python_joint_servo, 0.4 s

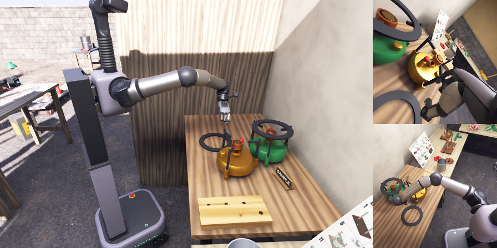R joints 112 31 40 66 102 95 -38, 540 -316 172, 0 0 -100, -49 -87 0, 27, tips 13 12 91, 13 66 92, 5 36 62, -8 34 56. Torso joints 809. Base. Camera -151 -1046 697, 45 75 -48, 85 -52 -1
arm.servo_j([1.950, 0.545, 0.697, 1.148, 1.773, 1.654, -0.666])
arm.gripper.move(0.027)
arm.move_thumb(0.013, 0.012, 0.091)
arm.move_index(0.013, 0.066, 0.092)
arm.move_middle(0.005, 0.036, 0.062)
arm.move_ring(-0.008, 0.034, 0.056)
torso.move(0.809)
base.move(0.000, 0.000, 0.000)

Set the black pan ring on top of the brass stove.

arm.servo_j([1.941, 0.617, 0.633, 1.349, 1.469, 1.292, -0.973])
arm.move_thumb(0.013, 0.013, 0.091)
